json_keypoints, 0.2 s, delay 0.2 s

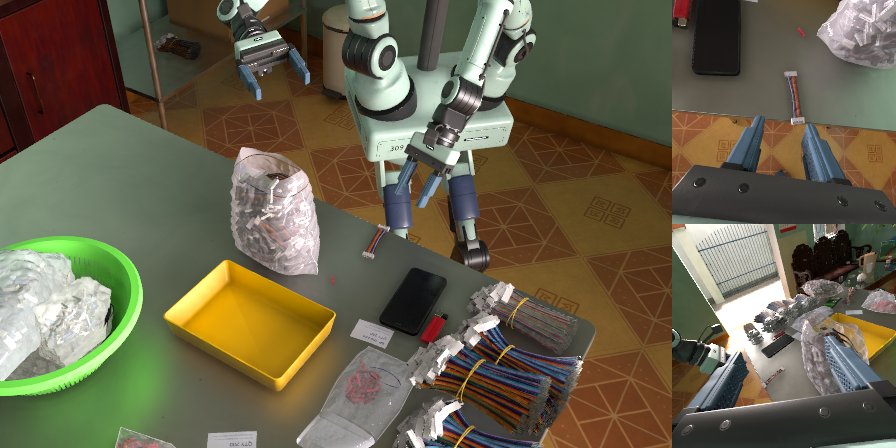R 190 -420 297, 93 27 -24, 26 -96 -8, 94. L 337 -182 91, 29 -49 -82, -78 -62 9, 46. Camera 1445 -579 1029, -74 16 -66, 21 98 1
{"right": {"points": [78.1, -453.4, 326.0, 174.8, -365.6, 301.8, 204.8, -475.2, 292.8]}, "left": {"points": [301.8, -123.2, 190.1, 310.8, -202.4, 94.4, 362.6, -161.6, 88.4]}}

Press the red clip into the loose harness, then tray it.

{"right": {"points": [77.9, -453.6, 326.0, 174.6, -365.7, 301.8, 204.7, -475.3, 292.8]}, "left": {"points": [279.5, -197.8, 140.9, 310.9, -260.9, 38.3, 348.9, -206.7, 37.9]}}
